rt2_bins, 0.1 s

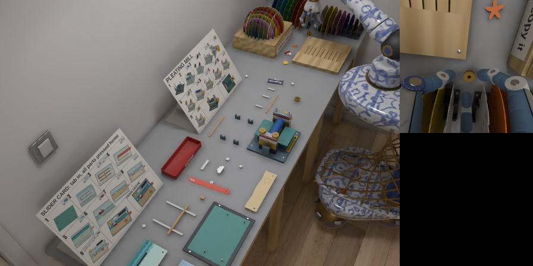R 533 -377 77, -1 1 -100, 92 -38 -1, 40, tips 0 -28 146, 24 14 147, -24 14 147. Base. Camera -49 1470 1290, 42 -54 -73, -84 -53 -9

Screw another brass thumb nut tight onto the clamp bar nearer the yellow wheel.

0 129 124 124 128 128 135 184 128 128 128 128 128 128 128 128 128 128 128 128
